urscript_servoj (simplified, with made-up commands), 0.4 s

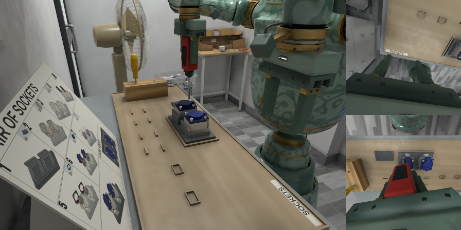R joints 109 26 -85 107 -118 118 29, 428 -70 1073, 1 0 -100, -23 97 0, 42. L joints 103 72 -82 118 142 -125 91, 409 340 1051, 0 -1 -100, 1 -100 1, 62. Torso joints 309. Base. Camera 699 623 1236, -26 -86 -44, -95 30 -2
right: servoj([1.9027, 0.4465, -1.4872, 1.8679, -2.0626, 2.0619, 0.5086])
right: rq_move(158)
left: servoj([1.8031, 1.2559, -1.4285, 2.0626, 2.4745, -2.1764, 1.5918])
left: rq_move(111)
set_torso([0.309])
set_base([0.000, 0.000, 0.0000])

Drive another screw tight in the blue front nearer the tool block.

right: servoj([1.9091, 0.4485, -1.4734, 1.8643, -2.0650, 2.0851, 0.5924])
right: rq_move(181)
left: servoj([1.8019, 1.2563, -1.4284, 2.0633, 2.4731, -2.1752, 1.5912])
